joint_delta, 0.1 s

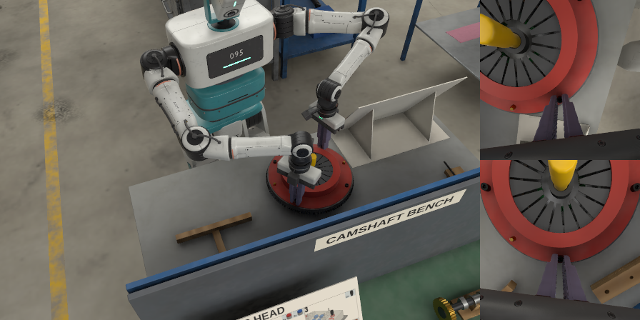R joints 74 4 -79 67 -110 93 -56, 518 -1 68, 2 -3 -100, 89 45 0, 11. L joints 96 53 -113 123 -97 74 -11, 365 222 69, 0 3 -100, -99 -15 0, 11. Torso joints 360. Base. Camera 1160 -504 1203, -59 29 -75, 49 87 -5

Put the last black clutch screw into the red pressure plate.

R484509529507492509776489 L506517496502506483368489 B500500500
